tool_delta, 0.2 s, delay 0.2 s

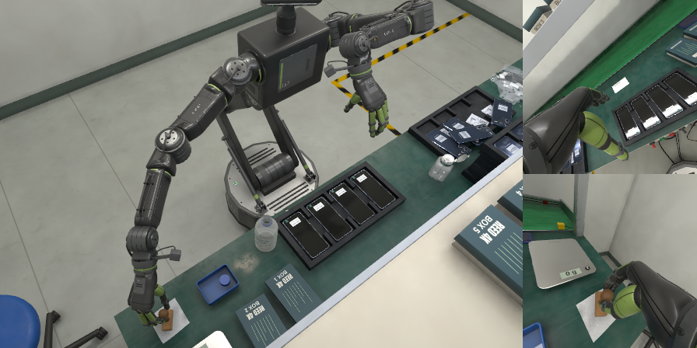R -256 1041 252, 29 93 -22, -30 -13 -95, 21, tips 15 28 125, 24 63 125, 6 65 126, -10 41 63, -21 40 57. L 309 797 748, 0 100 0, -58 0 81, 96, tips 15 12 123, 21 -106 124, 4 -106 125, -13 -107 122, -28 -104 102. Camera 1129, 1 82 57, 100 -2 0

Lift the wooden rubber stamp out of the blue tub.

R493497516500500500498t500501499i500500501m500499500r500500500l500500500 L500500500500500500500
